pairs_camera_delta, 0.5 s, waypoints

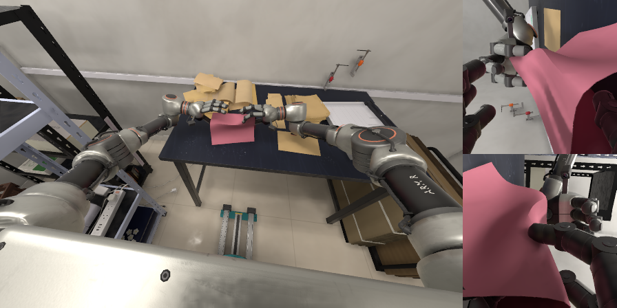R 56 -165 706, -99 9 13, -16 -51 -85, 26, tips 0 -3 141, 23 0 138, 0 41 147, -23 1 140. L -45 -172 714, 97 23 6, -17 48 86, 107, tips 0 59 149, 23 -55 149, 0 -66 148, -23 -49 149. Camera 1319, 0 -62 -79

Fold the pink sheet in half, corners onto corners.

R: position x=+0 y=+0 z=+0 grip=-15 thumb thumb_x=+0 thumb_y=+9 thumb_z=-5 index index_x=+0 index_y=-7 index_z=-4 middle middle_x=+0 middle_y=+1 middle_z=+1 ring ring_x=+0 ring_y=-9 ring_z=-5 | L: position x=-25 y=-2 z=+2 rotation rx=-0.5 ry=+0.0 rz=+0.0 grip=+19 thumb thumb_x=+0 thumb_y=+15 thumb_z=-4 index index_x=+0 index_y=-21 index_z=-4 middle middle_x=+0 middle_y=-8 middle_z=-1 ring ring_x=+0 ring_y=-16 ring_z=-1
